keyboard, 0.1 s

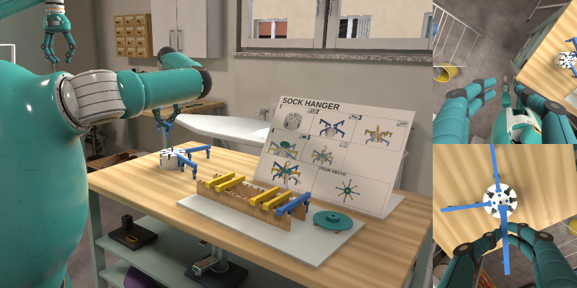R -185 294 1276, -6 100 -4, -87 -7 -49, 4, tips 0 -11 145, 12 10 146, -12 10 146. L -540 65 1270, 0 100 0, 99 0 -16, 30, tips 0 24 146, 12 -23 147, -12 -23 147. Base. Camera 453, 0 28 96, 100 0 0

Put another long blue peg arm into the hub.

R> a5 f15 w7 q2 x4 L> x1
